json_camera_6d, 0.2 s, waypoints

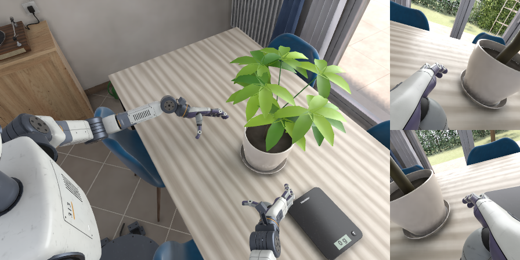R 247 226 907, -23 -26 94, 94 -30 15, 96, tips 15 -36 107, 21 130 107, 4 130 108, -13 131 105, -30 123 85. L 82 -3 1091, 55 83 5, -77 53 -34, 96, tips 15 36 106, 21 -130 107, 4 -130 108, -13 -131 104, -30 -124 85. Base. Camera 979, -5 -60 -80
{"right": {"position": [0.247, 0.226, 0.907], "rotation": [-0.238, -0.918, -0.317, 0.943, -0.297, 0.150], "gripper": 0.096, "thumb": [0.015, -0.036, 0.107], "index": [0.021, 0.130, 0.107], "middle": [0.004, 0.130, 0.108], "ring": [-0.013, 0.131, 0.105], "little": [-0.030, 0.123, 0.085]}, "left": {"position": [0.082, -0.003, 1.091], "rotation": [0.314, -0.151, -0.937, -0.774, 0.531, -0.345], "gripper": 0.096, "thumb": [0.015, 0.036, 0.106], "index": [0.021, -0.130, 0.107], "middle": [0.004, -0.130, 0.108], "ring": [-0.013, -0.131, 0.104], "little": [-0.030, -0.124, 0.085]}, "base": [0.000, 0.000, 0.000]}

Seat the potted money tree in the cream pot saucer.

{"done": true}
